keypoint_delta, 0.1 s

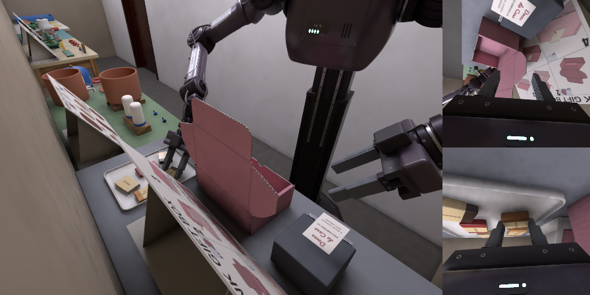R -166 486 549, -38 72 -58, 83 0 -55, 44. L 190 272 281, -64 72 28, -40 0 -92, 60. Base. Camera 510, -1 59 81, 100 2 0

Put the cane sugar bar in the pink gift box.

R505474506506500495492500504 B500500500
